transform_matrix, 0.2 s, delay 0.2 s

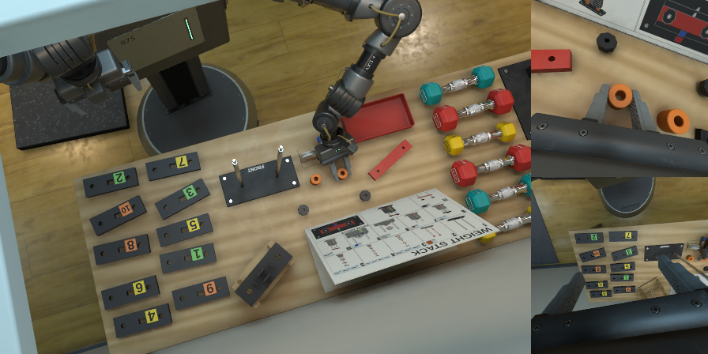R 287 -135 492, 0 0 -100, 0 100 0, 110. L 577 332 19, 70 0 -71, 0 -100 0, 31. Base. Camera 703 11 1311, -16 8 -98, 42 91 0
right matrix: -1.000 0.000 0.001 0.287 0.000 1.000 0.002 -0.135 -0.001 0.002 -1.000 0.492; gripper: 0.110
left matrix: 0.709 -0.002 0.705 0.577 -0.004 -1.000 0.001 0.332 0.705 -0.003 -0.709 0.019; gripper: 0.031
base: 0.000 0.000 0.000

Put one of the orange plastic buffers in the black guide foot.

left matrix: 0.710 -0.004 0.705 0.576 -0.005 -1.000 0.000 0.332 0.705 -0.003 -0.710 0.023; gripper: 0.000
